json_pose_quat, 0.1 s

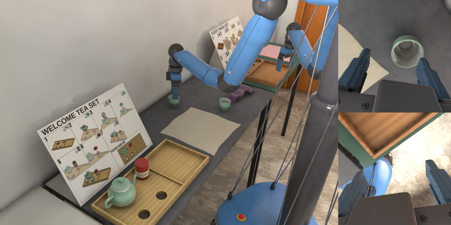R 401 -361 121, 4 -2 -100, 0 -100 2, 94. L 508 317 88, -1 2 -100, 89 -45 -1, 74. Base. Camera -683 1070 863, 72 -44 -54, -51 -86 1
{"right": {"position": [0.401, -0.361, 0.121], "rotation": [0.010, 1.000, 0.000, 0.019], "gripper": 0.094}, "left": {"position": [0.508, 0.317, 0.088], "rotation": [0.010, -0.851, -0.526, -0.001], "gripper": 0.074}, "base": [0.000, 0.000, 0.000]}

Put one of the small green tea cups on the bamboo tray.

{"left": {"position": [0.521, 0.305, 0.087], "rotation": [0.005, -0.853, -0.521, -0.004]}}
